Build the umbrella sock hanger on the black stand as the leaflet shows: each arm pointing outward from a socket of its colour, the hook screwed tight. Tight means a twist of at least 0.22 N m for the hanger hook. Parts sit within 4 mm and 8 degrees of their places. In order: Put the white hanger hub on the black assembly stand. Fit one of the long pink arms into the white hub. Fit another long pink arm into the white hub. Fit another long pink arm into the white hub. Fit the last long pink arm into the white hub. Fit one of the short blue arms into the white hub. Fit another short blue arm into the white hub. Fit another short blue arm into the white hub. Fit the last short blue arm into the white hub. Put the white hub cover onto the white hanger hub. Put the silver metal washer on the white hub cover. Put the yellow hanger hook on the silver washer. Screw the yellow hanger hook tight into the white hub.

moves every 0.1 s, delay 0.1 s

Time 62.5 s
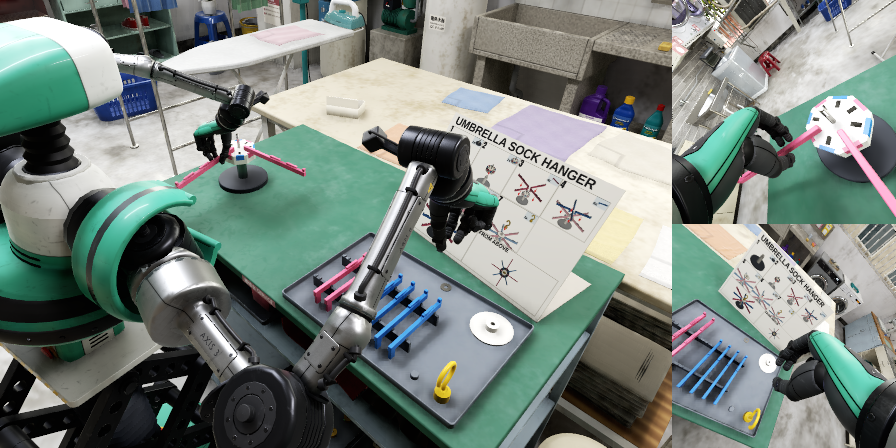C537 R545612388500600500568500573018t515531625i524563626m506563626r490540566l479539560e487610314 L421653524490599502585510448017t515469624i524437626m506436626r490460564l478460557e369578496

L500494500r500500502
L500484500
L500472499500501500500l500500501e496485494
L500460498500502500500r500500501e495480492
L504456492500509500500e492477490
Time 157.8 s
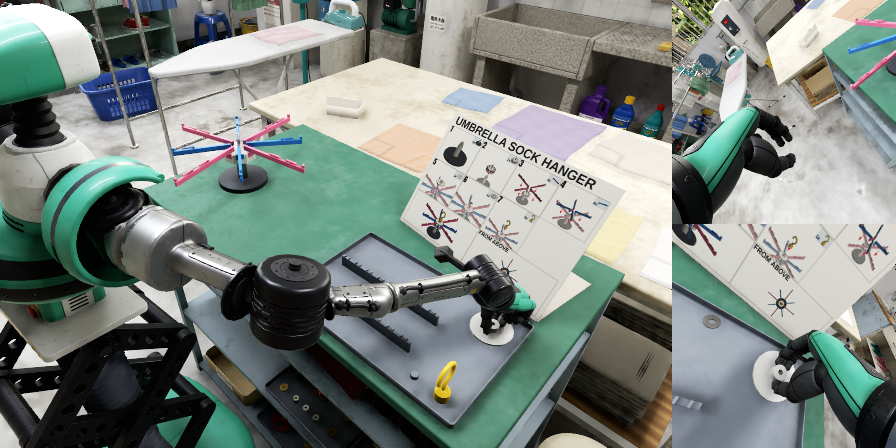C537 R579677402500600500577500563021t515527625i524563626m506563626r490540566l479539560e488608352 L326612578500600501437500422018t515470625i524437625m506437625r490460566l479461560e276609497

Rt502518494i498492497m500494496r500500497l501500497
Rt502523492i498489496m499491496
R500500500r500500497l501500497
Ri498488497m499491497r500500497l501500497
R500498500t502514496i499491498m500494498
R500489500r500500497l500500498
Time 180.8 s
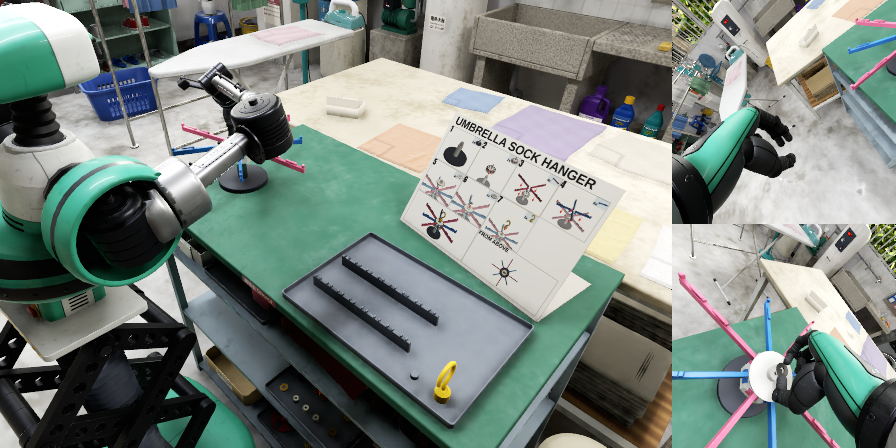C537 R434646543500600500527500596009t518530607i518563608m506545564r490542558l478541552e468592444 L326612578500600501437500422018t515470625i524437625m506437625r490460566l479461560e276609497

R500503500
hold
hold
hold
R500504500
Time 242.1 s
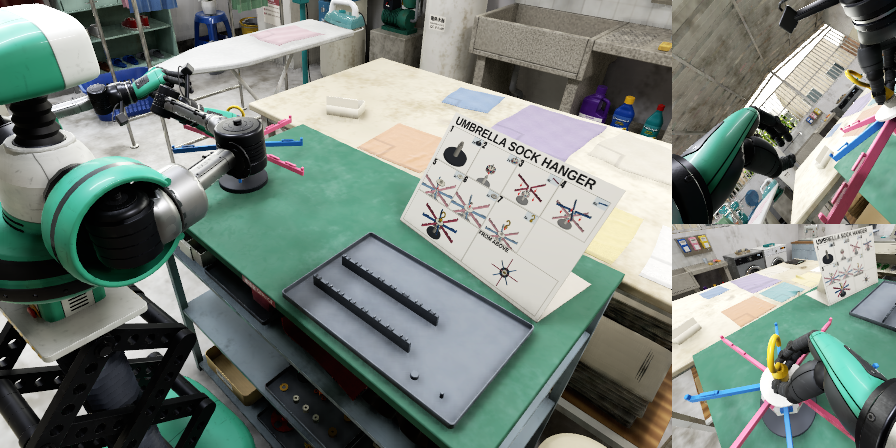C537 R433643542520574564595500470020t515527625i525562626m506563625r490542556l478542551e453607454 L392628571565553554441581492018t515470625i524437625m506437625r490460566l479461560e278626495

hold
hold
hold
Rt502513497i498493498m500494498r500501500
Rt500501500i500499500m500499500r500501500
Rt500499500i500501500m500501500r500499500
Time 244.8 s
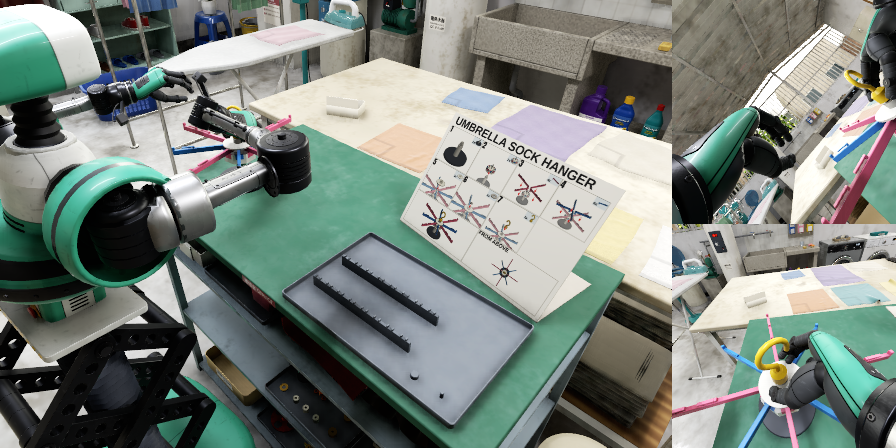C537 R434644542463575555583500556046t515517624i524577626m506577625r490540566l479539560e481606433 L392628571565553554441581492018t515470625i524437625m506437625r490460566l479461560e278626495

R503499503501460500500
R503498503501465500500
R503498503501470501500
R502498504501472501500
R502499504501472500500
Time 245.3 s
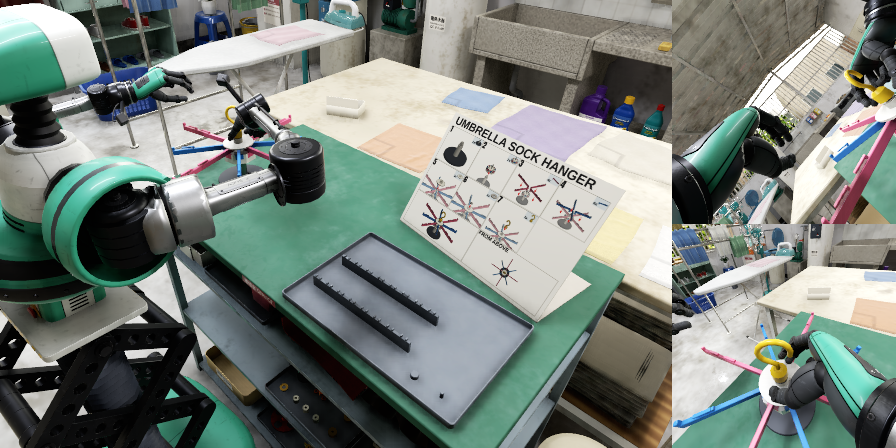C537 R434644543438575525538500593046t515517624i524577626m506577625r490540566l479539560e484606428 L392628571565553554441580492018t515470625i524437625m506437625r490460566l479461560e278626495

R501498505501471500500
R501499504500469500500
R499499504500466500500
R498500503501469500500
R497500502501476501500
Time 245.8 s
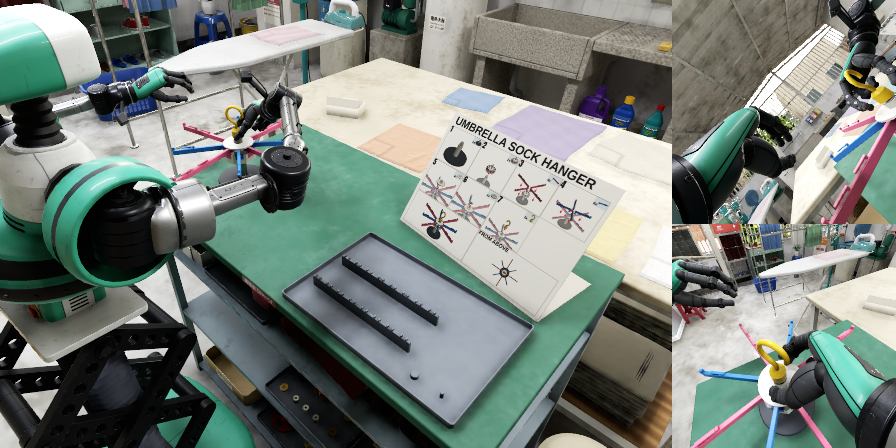C537 R434644543434574489485501599046t515517624i524577626m506577625r490540566l479539560e472616441 L392628571565553554441580492018t515470625i524437625m506437625r490460566l479461560e278626495

R499500501501486500500
R500499500500494500500
hold
hold
hold
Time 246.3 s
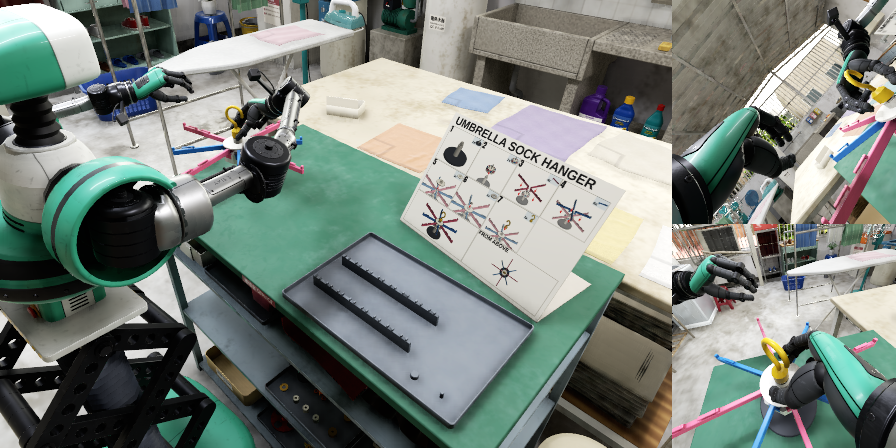C537 R433644543435574481472500596046t515517624i524577626m506577625r490540566l479539560e466615446 L392628571565553554441580492018t515470625i524437625m506437625r490460566l479461560e278626495

hold
R500500500t500505500i500493499m500495500
hold
Rm500495500
Rt500503500i500496500m500495500
Rt500503500i500496500m500495500
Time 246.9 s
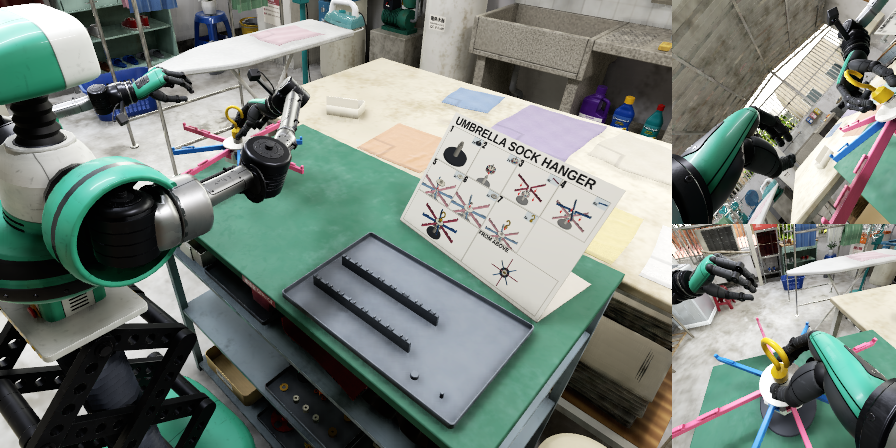C537 R433644543435574481472500596034t515521624i524570625m506571625r490540566l479539560e466615446 L392628571565553554441580492018t515470625i524437625m506437625r490460566l479461560e278626495

Rt500503500m500495500
Rt500504500i500496500m500495500
Rt500504500i500496500m500495500
Rt500504500i500496500m500495500
Rt499500500i500501500m500499500
Rt500508498i499497499m500496498r500500499l500500499
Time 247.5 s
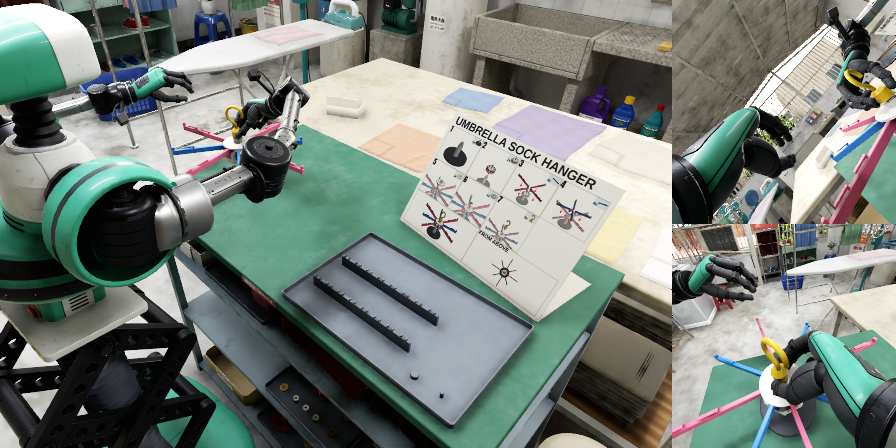C537 R433644543435574481472500596024t515525624i524564625m506564626r490540566l479539560e466615446 L392628571565553554441580492018t515470625i524437625m506437625r490460566l479461560e278626495

Rt501516496i499494498m500493497r500500497l500500497
Rt502521494i499490497m499490495l501500497
Rr500500497
Rt502520494i499490497m499489496r499500497l501501497
hold
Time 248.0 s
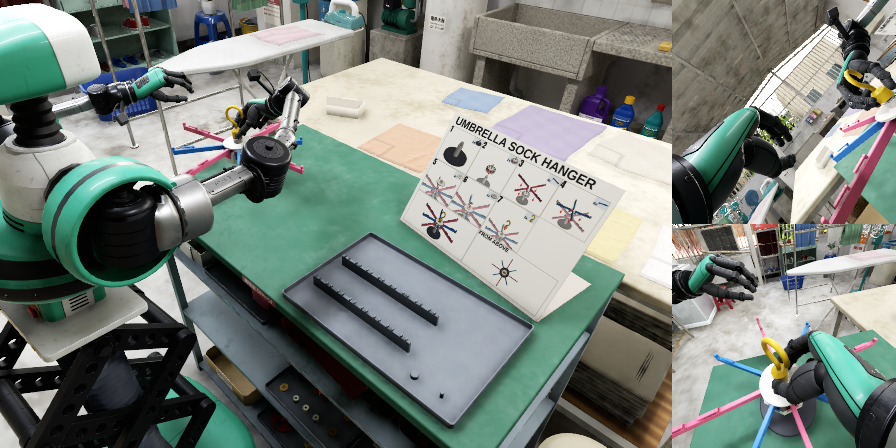C537 R433644543435574481472500596021t515527624i524564625m506564625r490540562l479540556e466615446 L392628571565553554441580492018t515470625i524437625m506437625r490460566l479461560e278626495

R501500500500502500500r500500497
R501500499500506500500r500501497l500500498
R501500498500512500500
R501500497500519500500r500501497l500500498
R501500497500525500500
R501500496500528500500e529487469
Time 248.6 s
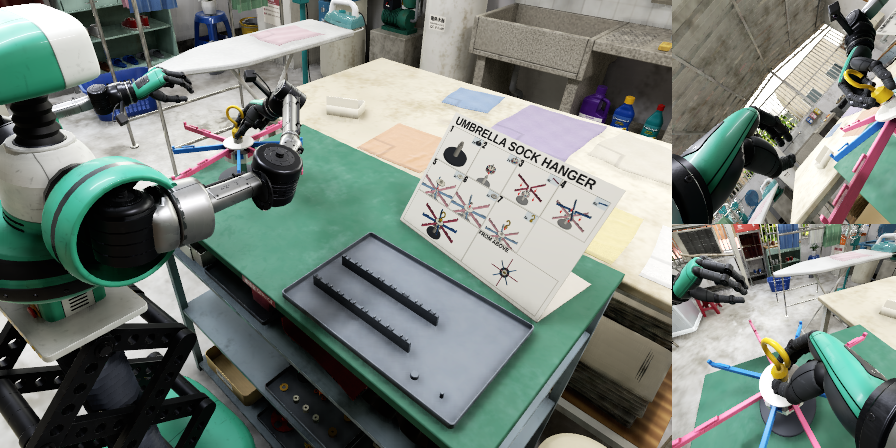C537 R433644543433574495492500600021t515527624i524563625m506564625r490541558l479540553e477616436 L392628571565553554441580492018t515470625i524437625m506437625r490460566l479461560e278626495

R500500496500529500500r500501499l500501499
R500500496499529500500
R499501496499529501500e510480487
R499501496499529501500e505489493
R499501497500530501500
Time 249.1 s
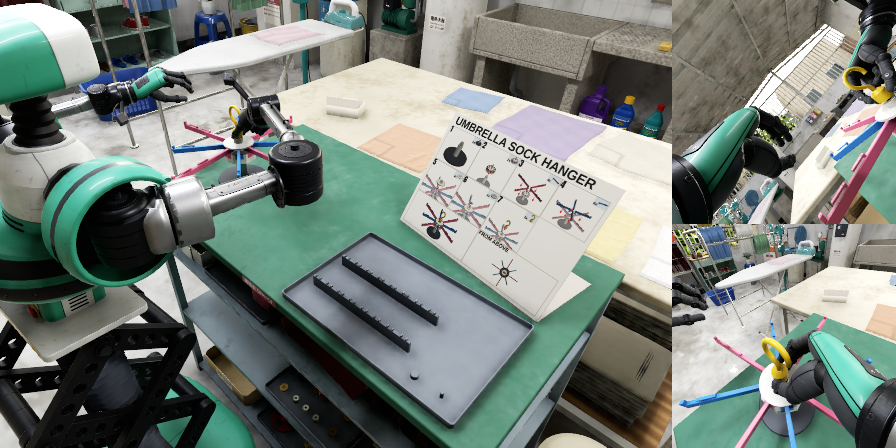C537 R434644543439574527541500591021t516527624i524563625m506564625r490542557l478541551e485606427 L392628571565553554441581492018t515470625i524437625m506437625r490460566l479461560e278626495

R499501497500530500500
R498501498500530500500
R498501498499531500500
R498501499499531500500e484500522
R498501499499531500500
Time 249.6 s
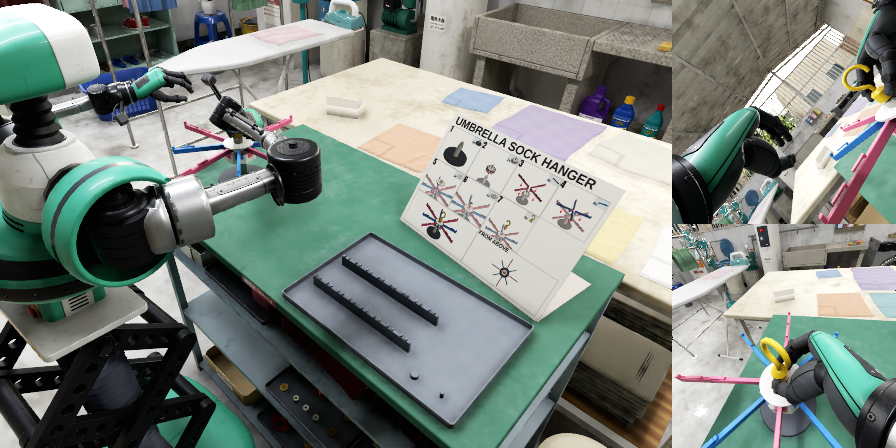C537 R433644542460574554581500559021t516527624i524563625m506563625r490542557l478541551e481606433 L392628571565553554441580492018t515470625i524437625m506437625r490460566l479461560e278626495

R498501499499531500500
R498501499499531500500e472499529
R498501500499531500500
R498501500499531500500
R497501500500530500500
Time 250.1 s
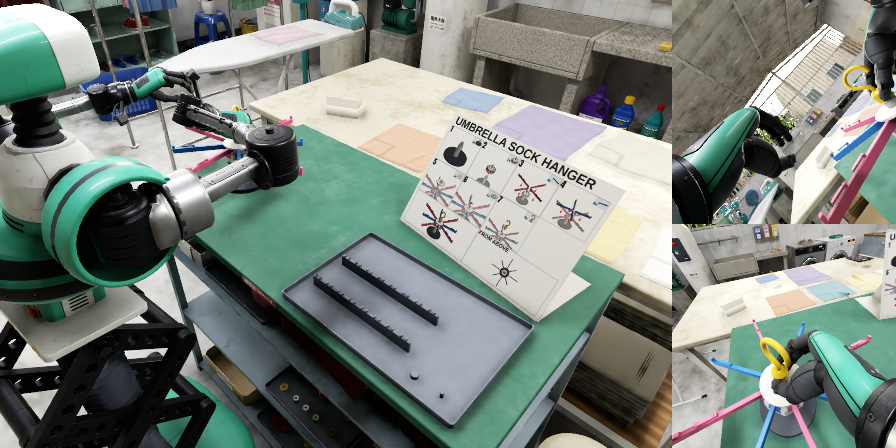C537 R433643542493574567599500510021t516527624i524563625m506563625r490542557l478541551e466607446 L392628571565553554441580492018t515470625i524437625m506437625r490460566l479461560e278626495

R497501501500528500500e462502524
R498501501499524500500
R499501501499518500500
R500501500499511500500
R500501500500505500500
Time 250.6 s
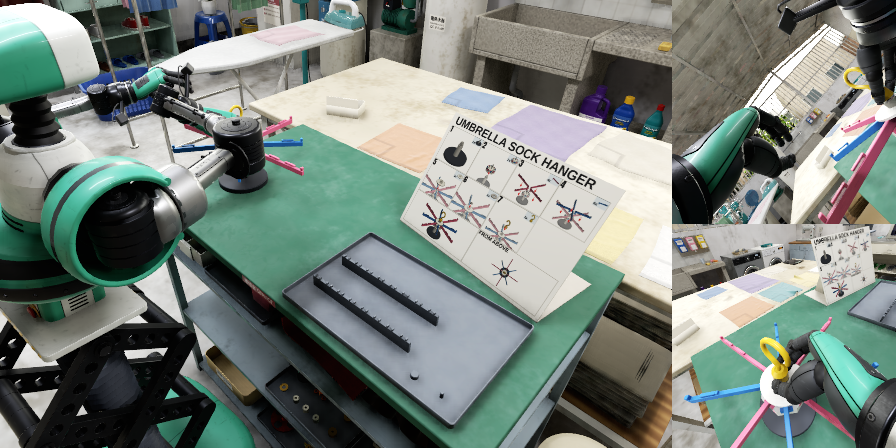C537 R433643542520574564595500470021t516527624i524563625m506563625r490542557l478541551e452608455 L392628571565553554441580492018t515470625i524437625m506437625r490460566l479461560e278626495

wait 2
Rt501517495i498493498m500492497r499501499
Rt500507498i499497499m500497499r500500499
Rt500499500i500501500m500501500r500499500
Rt500499500r500500501
Rt500499500i500502500m500502500
Rt500499500i500503500m500503500
Rt500496500i500506500m500506500r500500501l500500501
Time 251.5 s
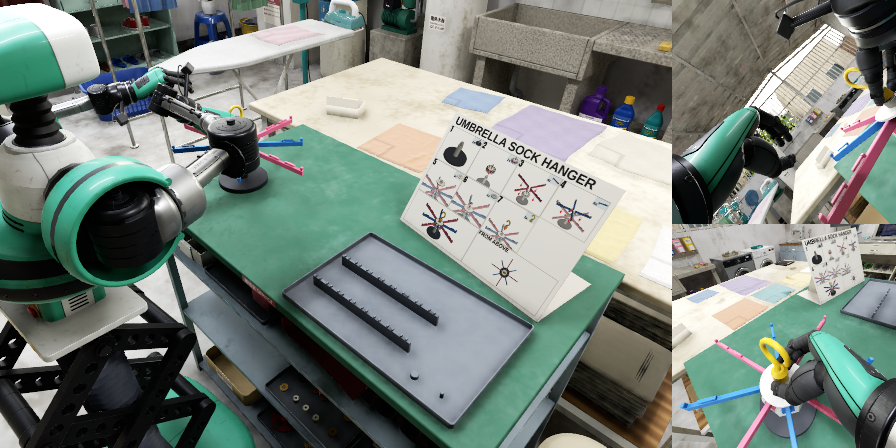C537 R433644542522574564595500468026t515524624i524565625m506565625r490542557l478541551e451608455 L392628571565553554441580492018t515470625i524437625m506437625r490460566l479461560e278626495

Rt500490500i500510500m500511500r500498503l500500503
Rt500490500i500509501r500499503l500499503
Rt500495500r500497504l501498505
R500500500t499500500i500503500r500498504
Rt500502500l501499504
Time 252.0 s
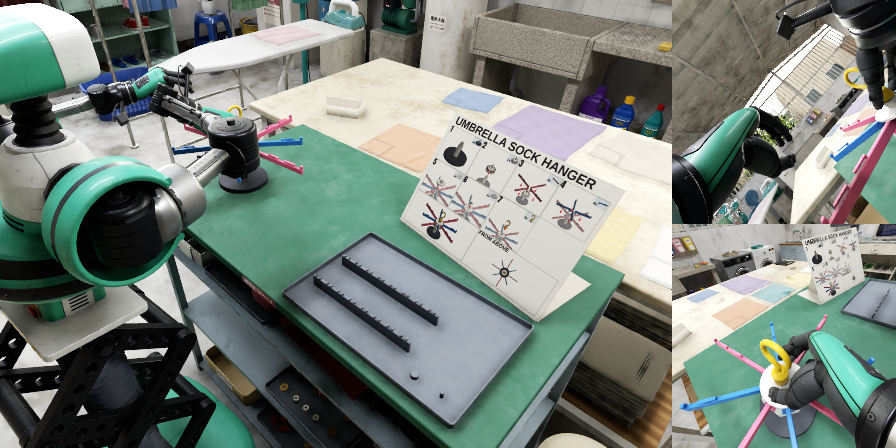C537 R433644542522574564595500468046t515515624i524576626m506576625r490540561l479539556e451608455 L392628571565553554441580492018t515470625i524437625m506437625r490460566l479461560e278626495

Rr500500502l500500502
Rr500500502l500500502
R500499500500499500500
R501499500500495500500r500501501
R502499499500489500500r500501501
R504500499500479500500
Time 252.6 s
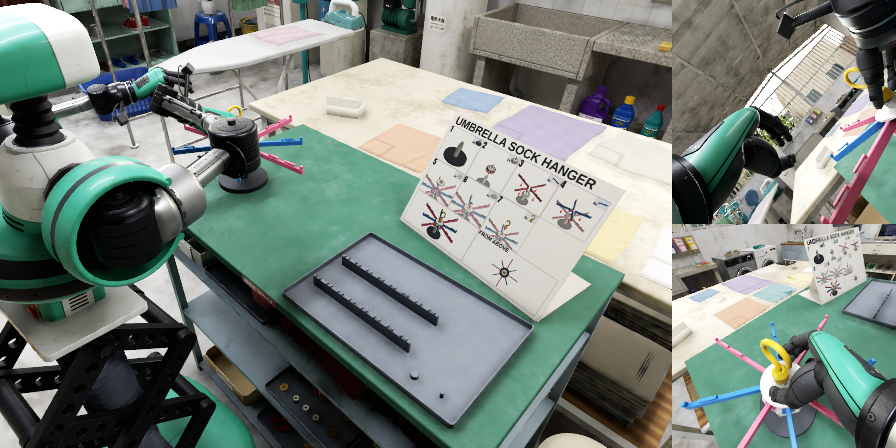C537 R433644542519574564596500472045t515517624i524577625m506576625r490540565l479539559e454608454 L392628571565553554441580492018t515470625i524437625m506437625r490460566l479461560e278626495

R504500499500470500500e542494475
R505499499500463500500e548493467
R505499500500459500500e547496462
R505499501500458501500e544500458
R505499502500458501500e536501461
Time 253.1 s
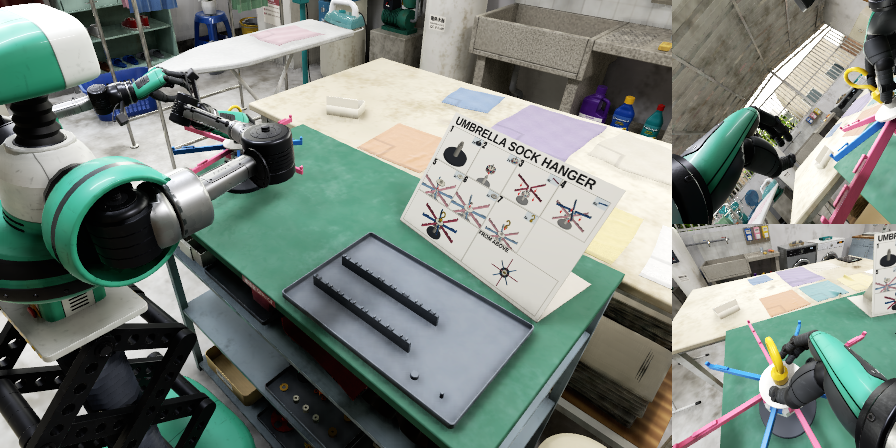C537 R434644542481575564596500529045t515517624i524577625m506576625r490540566l479539559e476606438 L392628571565553554441581492018t515470625i524437625m506437625r490460566l479461560e278626495

R504499502500457501500e528500466
R503500502500457500500e520498473
R503498503501462500500
R503498503501468501500
R502498504501471501500
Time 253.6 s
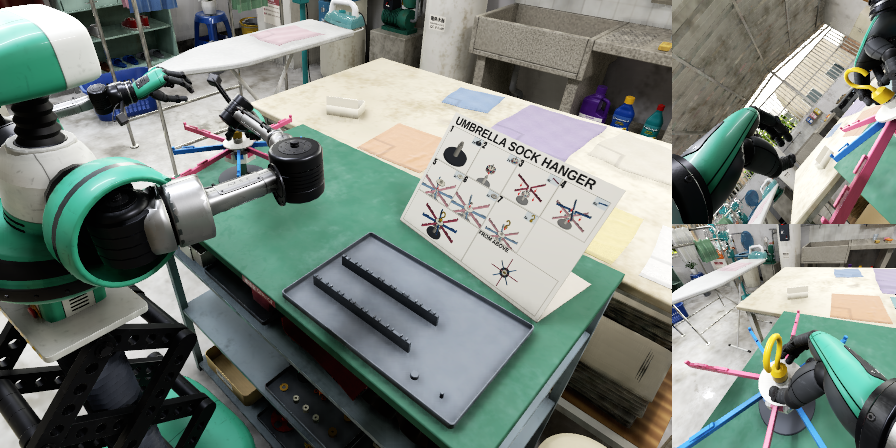C537 R434644542444575536555500584045t515517624i524577625m506576625r490540566l479539559e485605428 L392627571565553554441580492018t515470625i524437625m506437625r490460566l479461560e278626495

R502498504501472501500
R501498505501472501500
R501499504501471500500
R500500504501468500500
R499500504501467500500
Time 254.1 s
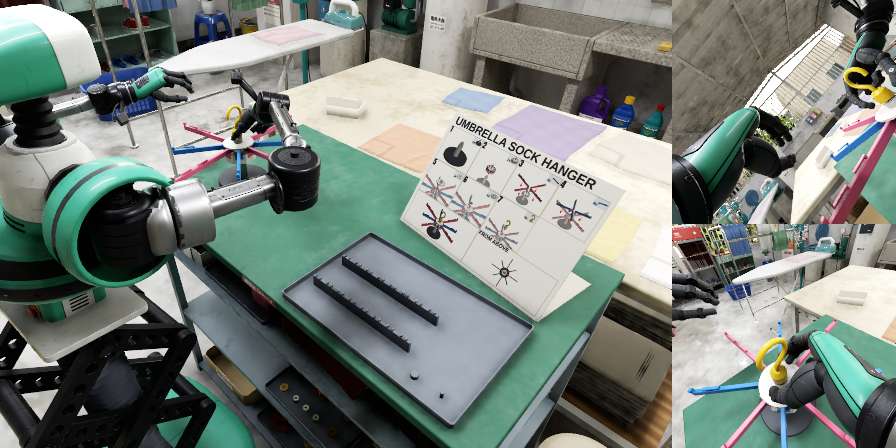C537 R434644543434575505508500600045t515517624i524577625m506576625r490540566l479539559e478615435 L392628571565553554441580492018t515470625i524437625m506437625r490460566l479461560e278626495

R498500503501472500500
R498499502501480500500
R499500500500490500500
R500499499
hold
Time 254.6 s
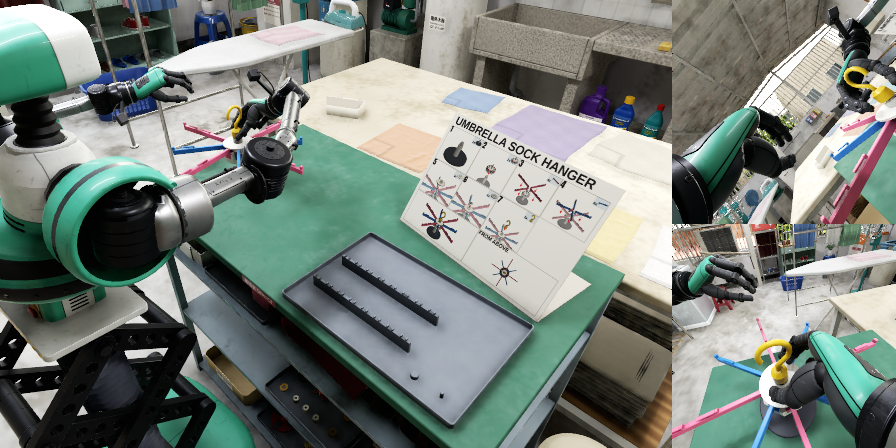C537 R433644543435574481472500596045t515517624i524577625m506576625r490540566l479539559e466615446 L392628571565553554441580492018t515470625i524437625m506437625r490460566l479461560e278626495

hold
hold
hold
R500500500t500505500i500496500m500495500
hold
Rt500505500i500496500m500495500
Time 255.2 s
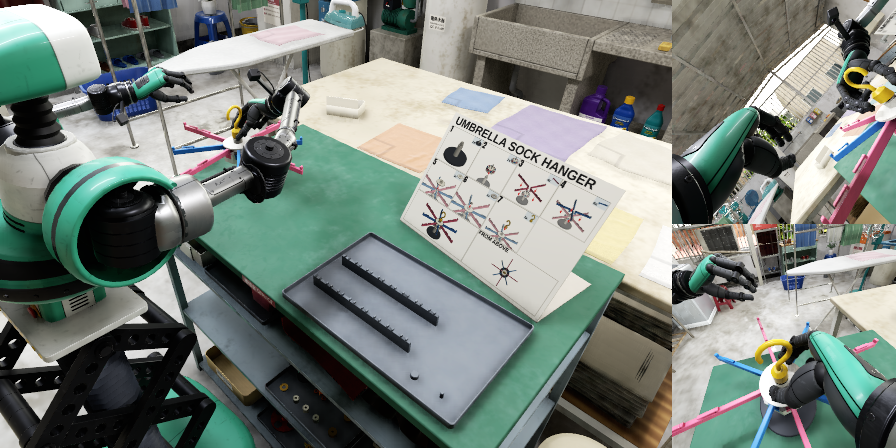C537 R433644543435574481472500596039t515520624i524574625m506573625r490540566l479539559e466615446 L392628571565553554441580492018t515470625i524437625m506437625r490460566l479461560e278626495

Rt500504500i500496500m501495500
Rt500504500i500496500m501495500
Rt500504500i500496500m500495500
Rt500504500i500496500m500495500
Rt500504500i500496500m500495500
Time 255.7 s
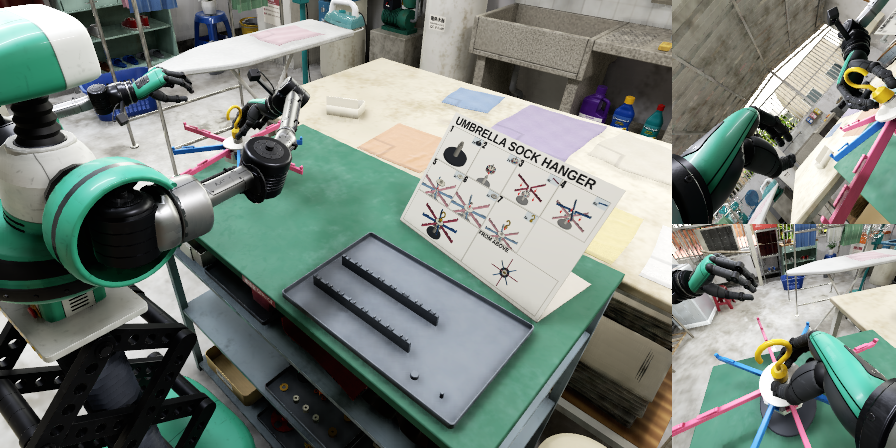C537 R433644543435574481472500596027t515525624i524568625m506566625r490540566l479539559e466615446 L392628571565553554441580492018t515470625i524437625m506437625r490460566l479461560e278626495

Rt500504500i500496500m500495500
Rt500499500i500496501m500500499
Ri500496500m500501499
Rt500509498i499498499m500495498
R500500499500502500500t501518495i499494497m499491497r500500497l500500498
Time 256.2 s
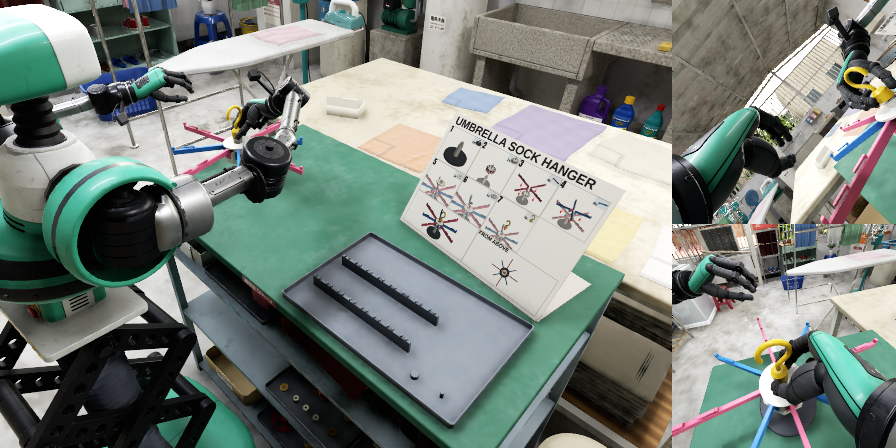C537 R433644543435574481472500596024t515525625i524564626m507565625r490540566l479539559e466615446 L392628571565553554441580492018t515470625i524437625m506437625r490460566l479461560e278626495

R500500499500506500500t502524493i498491497m499488496l501500497
R501499498500512500500t502522493r500500497
R502499498500519500500r500500497l501501497
R502500497500525500500i499491497m500488496r500500497e531496469
R501500496500528500500l500500498
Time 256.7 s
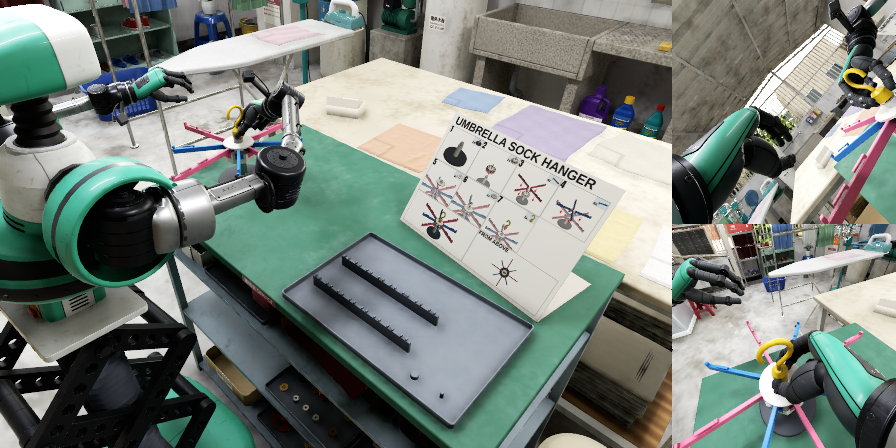C537 R434644543433574498497500600021t515528624i524564625m506564625r490540561l479540555e477616437 L392628571565553554441580492018t515470625i524437625m506437625r490460566l479461560e278626495

R500500496500529500500r500500497l500500498
R500501496500529500500
R499501496499529501500m499488495r500501497l500501498e510478487
R499501496499529501500e505488493
R499501497499530501500
